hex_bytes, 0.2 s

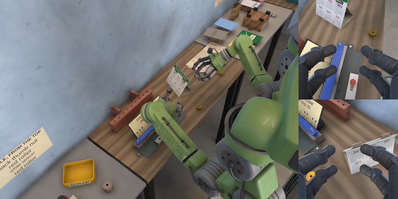R 201 933 1019, -78 62 -7, -10 -1 100, 37, tips 18 -26 147, 18 26 147, -18 27 147, -18 -26 147. L 58 934 808, 32 65 69, 89 5 -46, 36, tips 18 26 147, 18 -26 147, -18 -26 146, -18 27 146. Base. Camera 1078, -4 74 67, 100 5 0

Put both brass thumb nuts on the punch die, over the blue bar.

6D59736A56CB7B3910B548008008008008008008008008008008008009348F49697EE7E67F8B67800800800800800800800800800800800800800800800
